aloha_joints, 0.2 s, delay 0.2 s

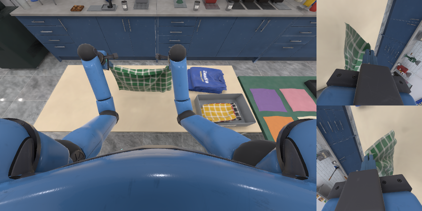R joints -17 33 108 -10 -105 101, 651 -84 375, 59 -1 -81, -81 1 -59, 2. L joints 13 32 109 8 -105 82, 654 316 375, 59 0 -81, 81 0 59, 2. Torso joints 756. Base. Head 0 62. Camera 95 2 863, 47 0 -88, 0 -100 0
[0.221, 0.560, 1.901, 0.135, -1.839, 1.425, 0.02, -0.291, 0.570, 1.878, -0.183, -1.835, 1.767, 0.03, 0.756, 0.000, 0.000, 0.000, 0.002, 1.083]

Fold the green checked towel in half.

[0.222, 0.560, 1.900, 0.136, -1.838, 1.425, 0.00, -0.292, 0.571, 1.877, -0.184, -1.834, 1.767, 0.04, 0.756, 0.000, 0.000, 0.000, 0.002, 1.083]
